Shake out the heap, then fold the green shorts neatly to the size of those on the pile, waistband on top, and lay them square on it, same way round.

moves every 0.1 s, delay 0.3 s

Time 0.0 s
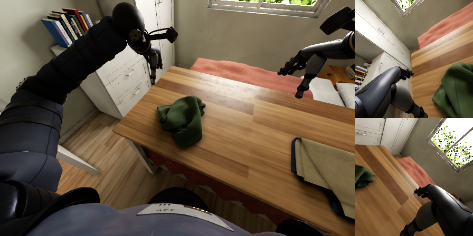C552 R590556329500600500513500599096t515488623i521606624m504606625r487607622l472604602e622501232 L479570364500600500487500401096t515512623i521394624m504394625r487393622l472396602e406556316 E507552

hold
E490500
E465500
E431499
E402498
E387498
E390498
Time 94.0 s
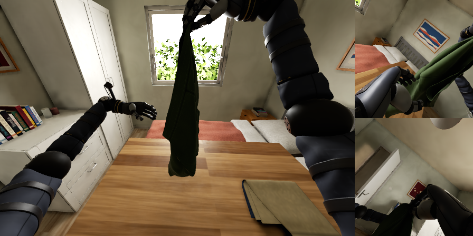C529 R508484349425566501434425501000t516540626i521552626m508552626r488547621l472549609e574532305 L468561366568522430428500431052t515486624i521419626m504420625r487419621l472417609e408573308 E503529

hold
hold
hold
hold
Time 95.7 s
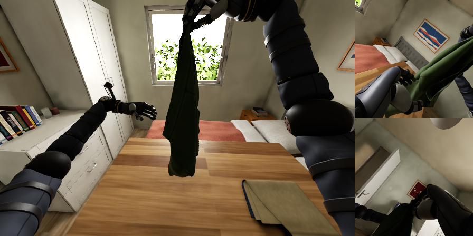C529 R508484349425566501434425501000t516540626i521552626m508552626r488547621l472549609e574532305 L468561366568522430428500431052t515486624i521419626m504420625r487419621l472417609e408573308 E503529

L504502479499487498500e465513469
L507502481499487499500e470509471
L510503482499487499500e475508473
L511503484499487499500e477504474
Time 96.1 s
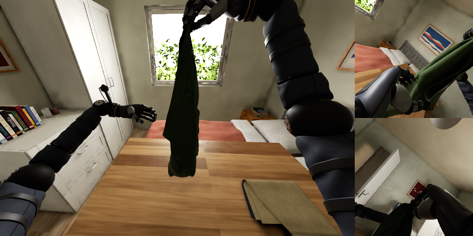C529 R508484349425566501434425501000t516540626i521552626m508552626r488547621l472549609e574532305 L469561360576521439437500422054t515487624i521419626m504418625r487418621l472416609e397580299 E503529

L511503485500487499500
L512503486500487499500
L513503487499488499500
L514503489499493499500
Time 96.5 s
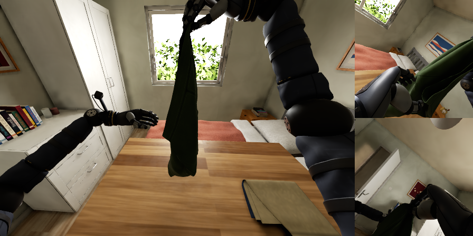C529 R508484349425566501434425501000t516540626i521552626m508552626r488547621l472549609e574532305 L473563353587519455454500411054t515487624i521419626m504418625r487418621l472416609e385583287 E503529

L517503491
L520503493
L522503493
L523503493
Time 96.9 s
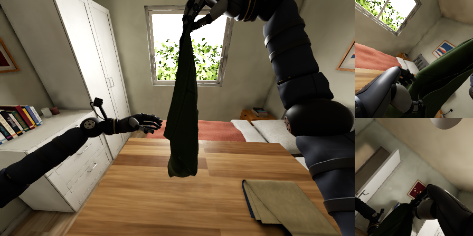C529 R508484349425566501434425501000t516540626i521552626m508552626r488547621l472549609e575532305 L479564349594517470469500405054t515487624i521419626m504418625r487418621l472416609e379582280 E503529

L522503494
L514502496
hold
L500500500
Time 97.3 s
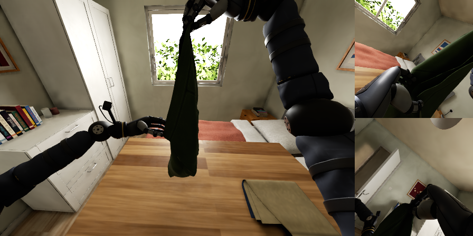C529 R508484349425566501434425501000t516540626i521552626m508552626r488547621l472549609e574532305 L489565345594517470469500405054t515487624i521419626m504418625r487418621l472416609e381582283 E503529

hold
hold
hold
hold
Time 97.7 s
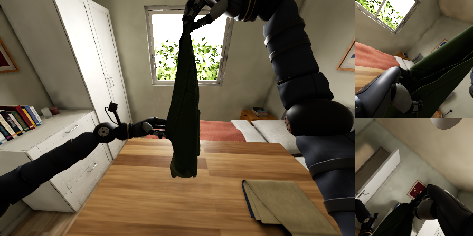C529 R508484349425566501434425501000t516540626i521552626m508552626r488547621l472549609e574532305 L492566345594517470469500405054t515487624i521419626m504418625r487418621l472416609e382582284 E503529

hold
hold
hold
hold
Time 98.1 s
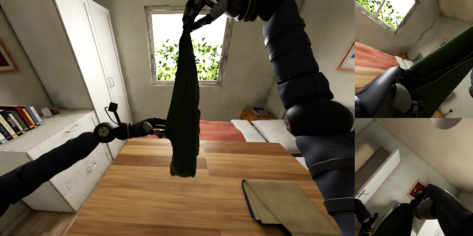C529 R508484349425566501434425501000t516540626i521552626m508552626r488547621l472549609e574532305 L492566345594517470469500405054t515487624i521419626m504418625r487418621l472416609e382582285 E503529

hold
hold
hold
hold
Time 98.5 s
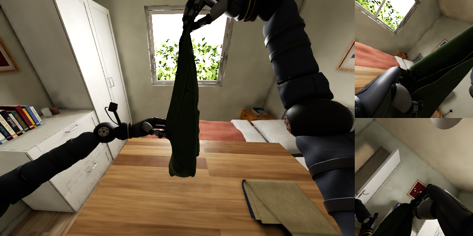C529 R508484349425566501434425501000t516540626i521552626m508552626r488547621l472549609e574532305 L492566345594517470469500405054t515487624i521419626m504418625r487418621l472416609e382582285 E503529

hold
hold
hold
hold
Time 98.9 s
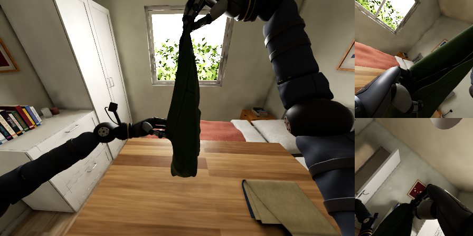C529 R508484349425566501434425501000t516540626i521552626m508552626r488547621l472549609e574532305 L492566345594517470469500405054t515487624i521419626m504418625r487418621l472416609e382582285 E503529

hold
hold
hold
hold
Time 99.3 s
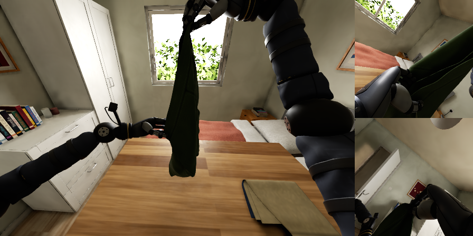C529 R508484349425566501434425501000t516540626i521552626m508552626r488547621l472549609e574532305 L492566345594517470469500405054t515487624i521419626m504418625r487418621l472416609e382582285 E503529

hold
hold
hold
hold
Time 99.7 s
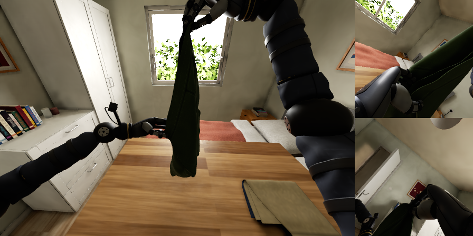C529 R508484349425566501434425501000t516540626i521552626m508552626r488547621l472549609e574532305 L492566345594517470469500405054t515487624i521419626m504418625r487418621l472416609e382582285 E503529

hold
hold
hold
hold
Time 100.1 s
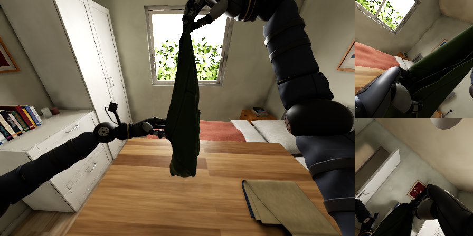C529 R508484349425566501434425501000t516540626i521552626m508552626r488547621l472549609e574532305 L492566345594517470469500405054t515487624i521419626m504418625r487418621l472416609e382582285 E503529

Lt500495500i500505500m500505500r500505500l500506500
hold
Lt500495500i500505500m500505500r500505500l500505500
Lt500496500i500505500m500505500r500505500l500505500
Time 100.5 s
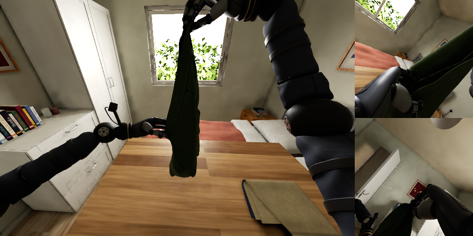C529 R508484349425566501434425501000t516540626i521552626m508552626r488547621l472549609e574532305 L492566345594517470469500405054t515487624i521419626m504418625r487418621l472416609e382582285 E503529

Lt500496500i500506500r500505500l500506500
Lt500496500i500505500m500504500r500505500
Lt500496500i500506500m500504500r500505500l500505500
Lt500496500i500506500m500504500r500505500l500505500
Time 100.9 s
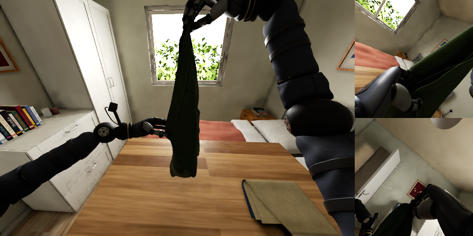C529 R508484349425566501434425501000t516540626i521552626m508552626r488547621l472549609e574532305 L492566345594517470469500405041t515481624i521426626m504425625r487425622l472424609e382582285 E503529

Lt500496500i500506500m500504500r500505500l500505500
Lt500496500i500506500m500504500r500505500l501505500
Lt500496500i500506500m500504500r500505500l501505500
Lt500495500i500506500m500504500r500505500l500505500
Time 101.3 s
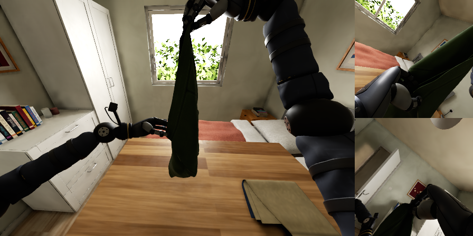C529 R508484349425566501434425501000t516540626i521552626m508552626r488547621l472549609e574532305 L492566345594517470469500405030t515477624i521433626m504430625r487432621l472431609e382582285 E503529

Lt499495500i500506500m500504500r500505500l500505500
Lt499495500i500506500m500504500r500505500l500505500
Lt500495500i500506500m500504501r500505500l500505500
Lt500495500i500507499m500504500r500505500l500505500
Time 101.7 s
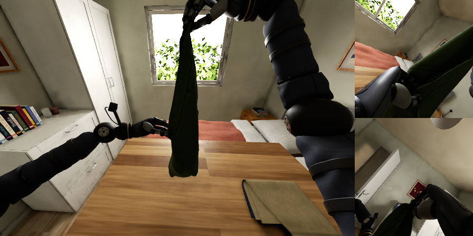C529 R508484349425566501434425501000t516540626i521552626m508552626r488547621l472549609e574532305 L492566345594517470469500405019t516472624i521440626m504435625r487438622l472437609e382582285 E503529

Lt500495500i500507499m500505500r500505500l500505500
Lt500495500i500506499m500506500r500505500l500505500
Lt500494500m500505500r500505500l500505500
Lt500493500m500505500r500505500l500505500
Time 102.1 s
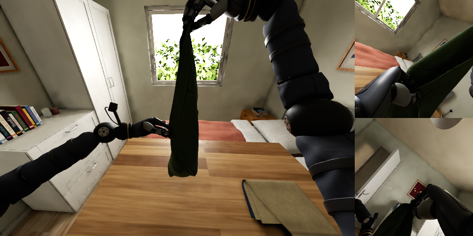C529 R508484349425566501434425501000t516540626i521552626m508552626r488547621l472549609e574532305 L492566345594517470469500405007t515466625i521448626m504440625r487444622l472443609e382582285 E503529

Lt500492499m500506500r500505500
Lt500493499i499502499m500505500
Lt500496498m500506499
Lt501485495i499508497m500503498
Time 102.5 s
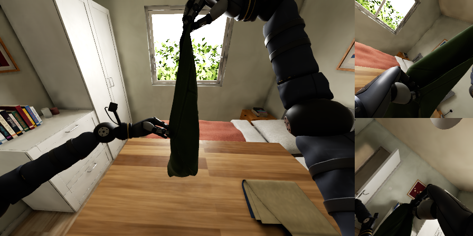C529 R508484349425566501434425501000t516540626i521552626m508552626r488547621l472549609e574532305 L492566345594517470469500405000t515463626i522450626m504447626r487450622l472449609e382582285 E503529

Lt503469487i498515494m501506496
Lt506456477i498522489m501509494
Lt506457476i495521489m501510494
Lt505458476
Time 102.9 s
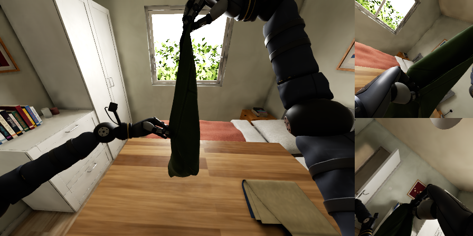C529 R508484349425566501434425501000t516540626i521552626m508552626r488547621l472549609e574532305 L492566345594517470469500405000t515463626i521451625m504450625r487453622l472451609e382582285 E503529

Li496523488
hold
hold
hold
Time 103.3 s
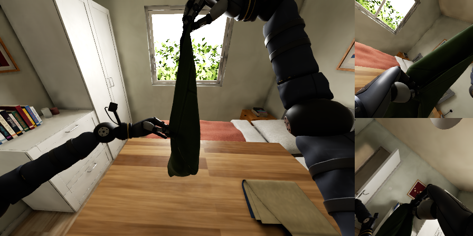C529 R508484349425566501434425501000t516540626i521552626m508552626r488547621l472549609e574532305 L492566345594517470469500405000t515458625i522450625m503451625r487453622l472451609e382582285 E503529

R501499499 L499499500501499501500
R507499498500505499500 L492496501504498504500
R513500496499511498500 L484492502507497508500e490484493
R516501494499514499500 L481489502509496510500e488480491
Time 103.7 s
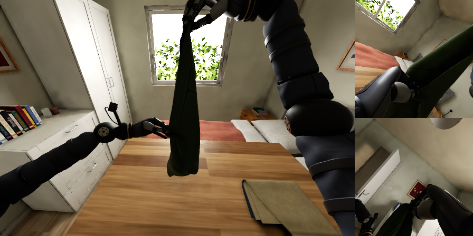C529 R508484349425566501434425501000t516540626i521552626m508552626r488547621l472549609e574532305 L492566345594517470469500405000t514458625i521450625m503451625r487453622l472451609e382582285 E503529

R516502494499514499500 L482488501510496510500e489481491
R515503495499513499500 L483488502510496510500
R513504496498513499500 L482487503509496510500
R512504497498514498500 L483487503509496510500
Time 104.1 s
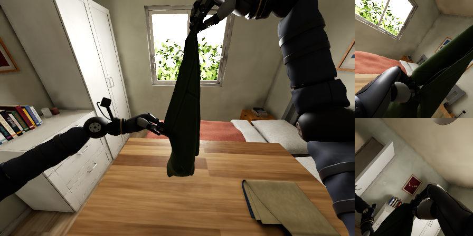C529 R514485348427567512434426513000t516540626i521552626m508552626r488547621l472549609e583536304 L486563346592531477474507404000t514457625i521450626m503451625r487453622l472451609e379576282 E503529

R512505497499514498500e524501488 L484486502509496510500
R513505496499513499500e524501487 L485486501509496510500
R513505496499513499500 L486486501509496510500
R511506497499514498500 L487485502509496510500
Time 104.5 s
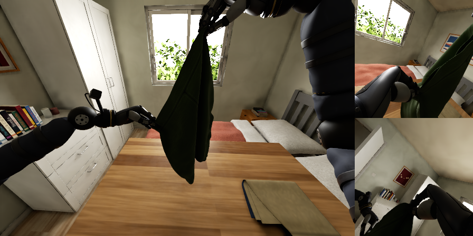C529 R519487347433570525436428528000t516540626i521552626m508552626r488547621l472549609e593539300 L478558348587547488478517404000t514457624i521450626m503450625r487453622l472451609e375569279 E503529

R509506498499514498500 L488485502509496510500
R508507498498513498500 L488484502509496510500
R509507498498513498500 L489484501509496510500
R509507498499514499500 L490484501509495510500
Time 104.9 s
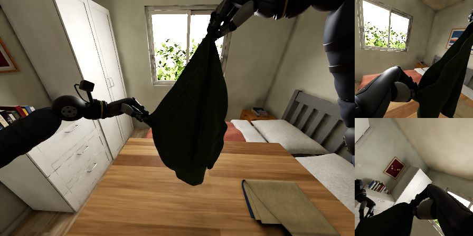C529 R525490347441571537442430542000t516540626i521552626m508552626r488547621l472549609e603539295 L471553349579561501480527406000t514457624i521450626m503450625r487453622l472451609e373564277 E503529

R508508498499514500500 L491483501508494510500
R507509498498513500500 L491482501507494510500
R507511500497513500500 L491482501507493510500
R507512500498513499500 L492481501507493509500
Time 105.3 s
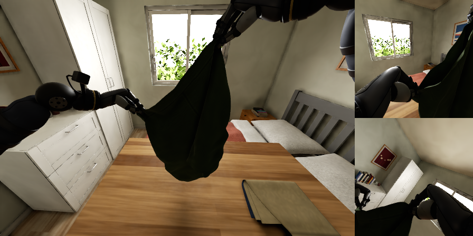C529 R529494346451573547451432555000t516540626i522552626m508552626r488547621l472549609e608538290 L466546351569571515482537409000t514456624i521450626m503450625r487453622l472451609e373560276 E503529

R507513500498513499500 L493480501508494509500
R506514500498514500500 L493479501508493510500
R506515501498514500500 L493479501507493510500
R506515502498513500500 L494478501507493509500
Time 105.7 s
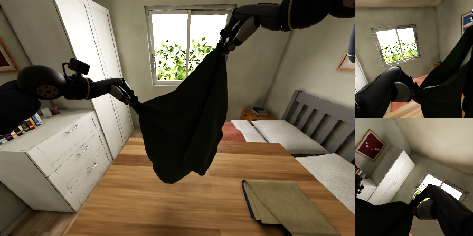C529 R532499347461575553463434566000t516540626i522552626m508552626r488547621l472549609e612538286 L462538352556578529485544411000t514456624i521449626m503451625r487453622l472451609e374556278 E503529

R505516502498513500500e502498497 L494477501508493509500
R504518502497514499500e500497499 L495477501508494510500
R504518502498514499500e499497500 L496477501507494510500
R503518502498513499500 L497476500507493510500
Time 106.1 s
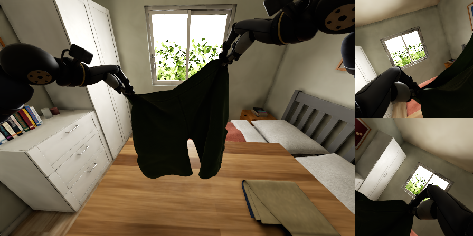C529 R535506348472577558478436574000t516540626i522552626m508552626r488547621l472549609e614538285 L458529353540581543488552415000t514456624i521449626m503451625r487453622l472451609e377551281 E503529

R503517503498512500500 L497478500507493509500e508483505
R502511502499508500500 L498486500504496505500e504488501
L499495500
hold
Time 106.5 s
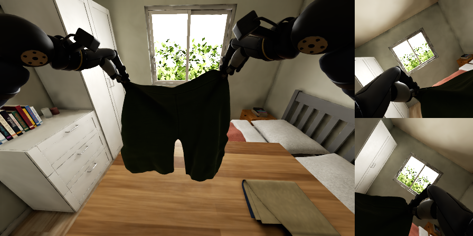C529 R538514349485579560493439579000t516541626i522552626m508552626r488547621l472549609e613536285 L456519354523580555487559420000t514456624i521449626m503451625r487453622l472451609e380544284 E503529

hold
hold
hold
hold
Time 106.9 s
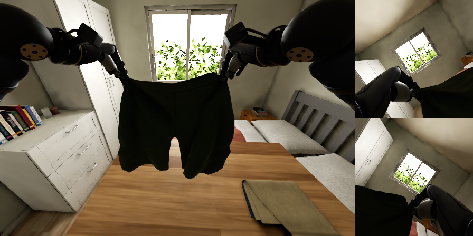C529 R538516349488579560497439579000t516541626i522553626m508552626r488547621l472549609e612536286 L455517354520579558488560421000t514456624i522449626m503451625r487453622l472451609e381541284 E503529

hold
hold
hold
hold
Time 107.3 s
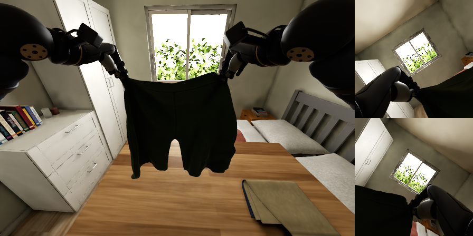C529 R538516349488579560497439579000t516541626i522553626m508552626r488547621l472549609e612536286 L455517354520579558488560421000t514456624i522449626m503451625r487453622l472451609e381541285 E503529

hold
hold
hold
hold
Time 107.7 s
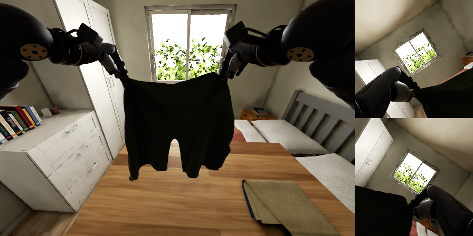C529 R538516349488579560497439579000t516541626i522553626m508552626r488547621l472549609e612536286 L455517354520579558488560421000t514456624i522449626m503451625r487453622l472451609e381541284 E503529

hold
hold
hold
hold
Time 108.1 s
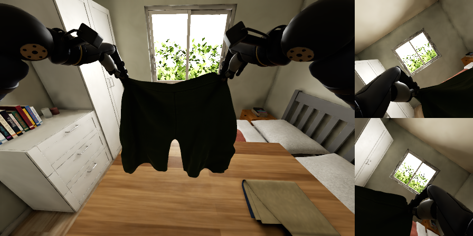C529 R538516349488579560497439579000t516541626i522553626m508552626r488547621l472549609e612536286 L455517354520579558488560421000t514456624i522449626m503451625r487453622l472451609e381541284 E503529

hold
hold
hold
hold
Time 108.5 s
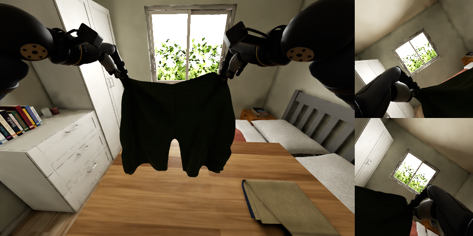C529 R538516349488579560497439579000t516541626i522553626m508552626r488547621l472549609e612536286 L455517354520579558488560421000t514456624i522449626m503451625r487453622l472451609e381541284 E503529

hold
hold
hold
hold
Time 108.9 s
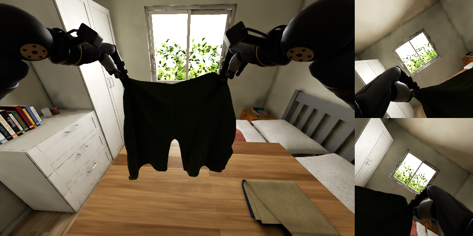C529 R538516349488579560497439579000t516541626i522553626m508552626r488547621l472549609e612536286 L455517354520579558488560421000t514456624i522449626m503451625r487453622l472451609e381541284 E503529

hold
hold
hold
hold
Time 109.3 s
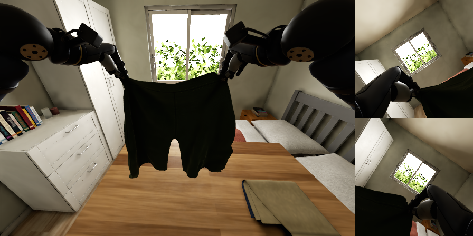C529 R538516349488579560497439579000t516541626i522553626m508552626r488547621l472549609e612536286 L455517354520579558488560421000t514456624i522449626m503451625r487453622l472451609e381541284 E503529

hold
hold
hold
hold
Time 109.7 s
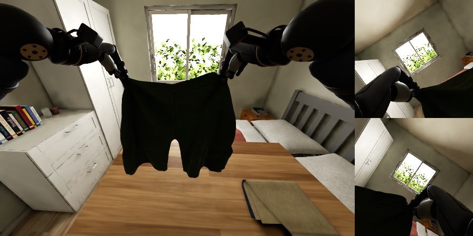C529 R538516349488579560497439579000t516541626i522553626m508552626r488547621l472549609e612536286 L455517354520579558488560421000t514456624i522449626m503451625r487453622l472451609e381541284 E503529

hold
hold
hold
hold
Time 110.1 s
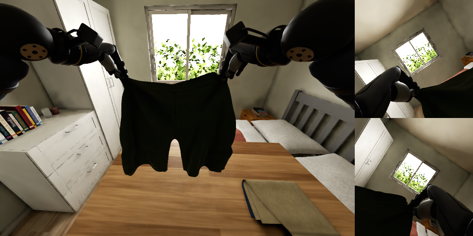C529 R538516349488579560497439579000t516541626i522553626m508552626r488547621l472549609e612536286 L455517354520579558488560421000t514456624i522449626m503451625r487453622l472451609e381541284 E503529

hold
hold
hold
hold
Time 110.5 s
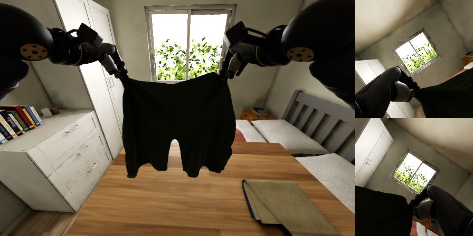C529 R538516349488579560497439579000t516541626i522553626m508552626r488547621l472549609e612536286 L455517354520579558488560421000t514456624i522449626m503451625r487453622l472451609e381541284 E503529

hold
hold
hold
hold
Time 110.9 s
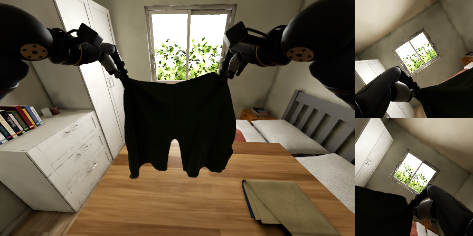C529 R538516349488579560497439579000t516541626i522553626m508552626r488547621l472549609e612536286 L455517354520579558488560421000t514456624i522449626m503451625r487453622l472451609e381541284 E503529

hold
hold
hold
hold
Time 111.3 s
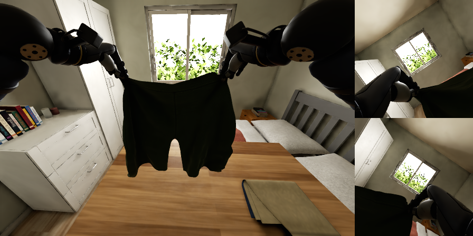C529 R538516349488579560497439579000t516541626i522553626m508552626r488547621l472549609e612536286 L455517354520579558488560421000t514456624i522449626m503451625r487453622l472451609e381541284 E503529

hold
hold
hold
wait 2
R507508500 L504508500
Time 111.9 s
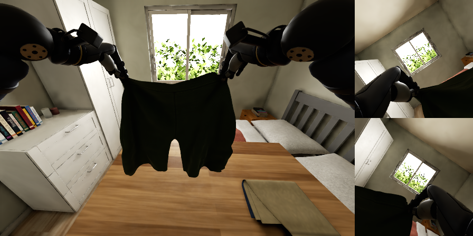C529 R538516349488579560497439579000t516541626i522553626m508552626r488547621l472549609e612536286 L455517354520579558488560421000t514456624i522449626m503451625r487453622l472451609e381541284 E503529

R513515501499500500500 L508515502
R513513504 L508513505
R509500511502500500500 L506499511502500500500
R505464532511500500500 L504464532511500499500
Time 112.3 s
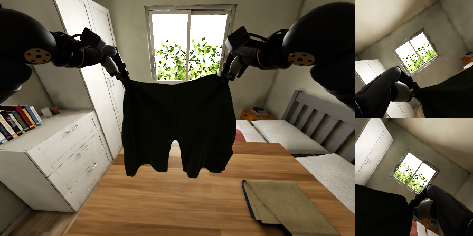C529 R540519350488579560497439579000t516541626i522553626m508552626r488547621l472549609e614537285 L457519355520579558488560421000t514456624i522449626m503451625r487453622l472451609e382542285 E503529

R503435549519500501500e481487514 L502435549519500497500
R502451537515500501500 L500452537515500498500
R501491509504501500500 L499491509505499500500
R499548472491500499500 L499547472491499501500e480514484
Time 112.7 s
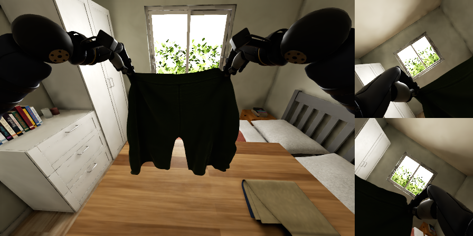C529 R543510360487572568497431573000t516541626i522552626m508552626r488547621l472549609e614540286 L459510365521572566488569428000t514456624i521449626m503451625r487453622l472451609e385542289 E503529

R497587448482500499500 L497587448482500502500e468524472
R498566459486500500500 L497566459486500502500
R499515489496500500500 L499515489496500501500
R502452528509500500500e487484509 L501452528509500499500
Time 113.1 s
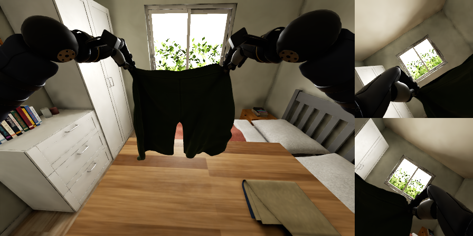C529 R543517358487574566496433574000t516541626i522552626m508552626r488547621l472549609e613539285 L459517363520574565489567427000t514456624i521449626m503451625r487453622l472451609e386542289 E503529

R504411552518500500500e473472518 L503412551518501497500
R503433537514500500500e479479513 L502433537514500498500
R500483507504500500500 L500483507504500500500
R497546470491500500500 L498545471491500502500
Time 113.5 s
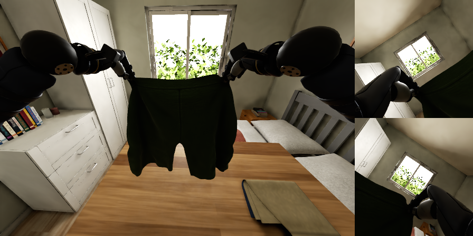C529 R543513360487572568497431572000t516541626i522552626m508552626r488547621l472549609e616542284 L459514365521572566489569429000t514456624i521449626m503451625r487453622l472451609e383544288 E503529

R497587448482501500500e527527482 L497587449482500503500e467526473
R498567462486501499500e521519485 L498567461486500502500
R500516491496500499500 L499517490496500500500
R502452527509500500500 L502452528509500498500
